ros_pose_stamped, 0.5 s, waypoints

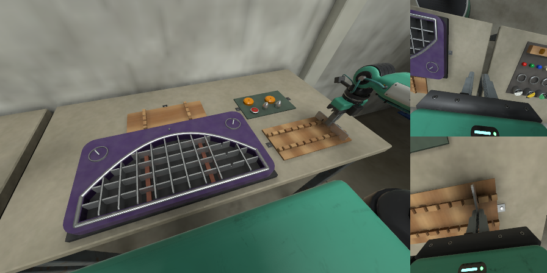R 409 -664 890, 2 0 -100, 0 -100 0, 3. L 414 482 1108, 0 0 -100, -1 100 0, 22. Base. Head -17 50. Camera 126 -23 1343, 61 -19 -77, -29 -96 0
right_pose: {position: {x: 0.4094, y: -0.6635, z: 0.8902}, orientation: {x: -1.000, y: 0.001, z: -0.009, w: 0.001}}
right_gripper: {position: 0.0033}
left_pose: {position: {x: 0.4136, y: 0.4818, z: 1.1075}, orientation: {x: -0.003, y: 1.000, z: 0.001, w: 0.002}}
left_gripper: {position: 0.0224}
base: {forward: 0.0000, left: 0.0000, turn_left: 0.000}
head: {pan: -0.296, tilt: 0.874}

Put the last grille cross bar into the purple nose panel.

right_pose: {position: {x: 0.4028, y: -0.6510, z: 0.9602}, orientation: {x: -0.999, y: -0.048, z: -0.010, w: 0.002}}
right_gripper: {position: 0.0000}
left_pose: {position: {x: 0.4133, y: 0.4827, z: 1.1066}, orientation: {x: -0.003, y: 1.000, z: -0.004, w: -0.003}}
base: {forward: -0.0001, left: 0.0002, turn_left: 0.000}
